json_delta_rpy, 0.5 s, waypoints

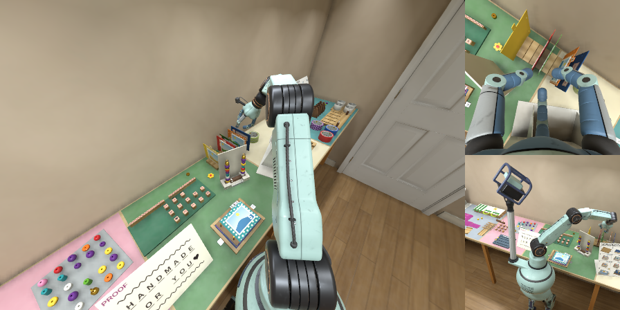R 518 -436 285, 50 17 -85, 9 -99 -14, 37, tips 0 -27 147, 23 13 147, -23 13 147. Base. Camera 28 148 741, 51 -54 -67, -73 -69 0

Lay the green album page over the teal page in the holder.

{"arm": {"position": {"x": -5.5, "y": -1.2, "z": -34.3}, "rotation": {"roll": -0.1, "pitch": 0.0, "yaw": 0.5}, "grip": 0.18, "thumb": {"thumb_x": 0.0, "thumb_y": 7.2, "thumb_z": 0.0}, "index": {"index_x": -5.0, "index_y": -2.4, "index_z": 0.0}, "middle": {"middle_x": 5.1, "middle_y": -2.4, "middle_z": 0.0}}, "base": {"forward": 0.0, "left": 0.8, "turn_left": 0.0}}
